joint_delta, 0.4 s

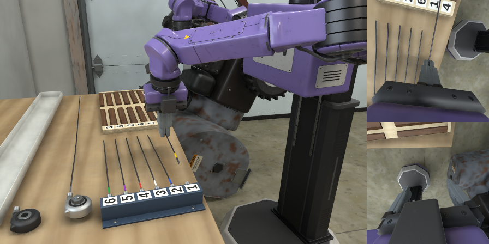R joints 164 83 31 141 67 115 -164, 326 -277 126, 0 0 -100, 0 -100 0, 94. L joints 107 39 67 93 -44 -83 155, 533 135 52, -3 -21 -98, -99 11 0, 2. Torso joints 646. Camera 752 815 367, -34 -86 -38, -93 37 0

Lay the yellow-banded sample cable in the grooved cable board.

R500501499501499500500500 L490332514426532516581498
